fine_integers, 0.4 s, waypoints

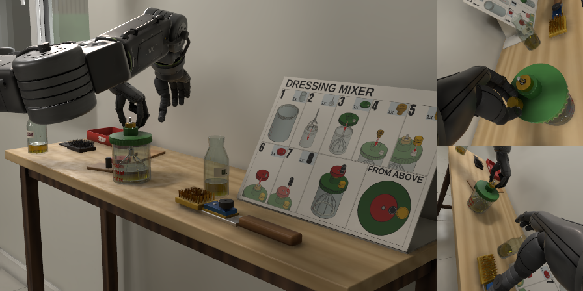R 446 -318 209, 7 7 -100, 70 71 10, 81, tips 13 -25 94, 17 104 95, 3 104 96, -11 105 93, -24 99 76. L 556 -26 132, 0 1 -100, -64 77 1, 14, tips 12 -25 104, 20 -52 105, 5 -53 105, -9 -36 47, -18 -35 43. Base. Camera -256 -1255 394, 65 73 -21, 74 -67 1
44603,-31818,20868,11806,28675,1362,8060,1307,-2479,9401,1744,10405,9511,323,10405,9584,-1061,10450,9310,-2415,9945,7648,55576,-2566,13246,-10658,29485,139,1450,1215,-2530,10422,1985,-5162,10486,483,-5318,10482,-888,-3608,4693,-1815,-3499,4295,0,0,0

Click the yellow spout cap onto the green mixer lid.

44595,-31817,20874,11805,28674,1362,8060,1303,-2478,9398,1774,10437,9490,326,10402,9581,-1059,10466,9302,-2444,10027,7546,55578,-2558,13323,-10645,29493,149,46,1367,-5338,9220,1748,-3855,9947,447,-3858,9813,-907,-3630,4656,-1778,-3498,4303,-3,1,2
